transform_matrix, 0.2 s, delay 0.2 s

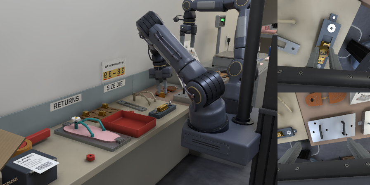R 443 -365 1102, 0 0 -100, 0 -100 0, 110. L 417 -83 902, -15 -5 -99, -94 -31 16, 23. Camera -426 1311 1351, 56 -78 -27, -81 -59 4
right matrix: 1.000 -0.001 -0.002 0.443 -0.001 -1.000 0.000 -0.365 -0.002 0.000 -1.000 1.102; gripper: 0.110
left matrix: 0.312 -0.938 -0.152 0.417 -0.950 -0.308 -0.049 -0.083 -0.001 0.159 -0.987 0.902; gripper: 0.023

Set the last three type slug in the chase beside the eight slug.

right matrix: 1.000 -0.001 -0.001 0.443 -0.001 -1.000 0.000 -0.365 -0.001 0.000 -1.000 1.101
left matrix: 0.085 -0.985 -0.151 0.398 -0.996 -0.084 -0.012 -0.104 -0.001 0.152 -0.988 0.875; gripper: 0.000
